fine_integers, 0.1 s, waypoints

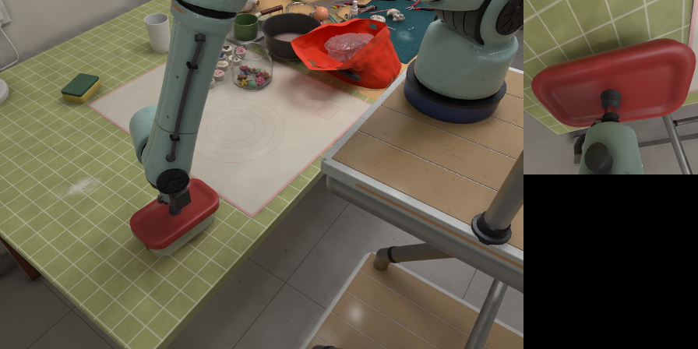R 586 376 805, 0 0 -100, -14 -99 0, 0. Camera 137 684 1455, 42 -55 -72, -80 -61 -1
58609,37574,80514,-31312,2171,-5,0

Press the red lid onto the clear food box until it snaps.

58621,37568,81087,-31313,2037,-13,0
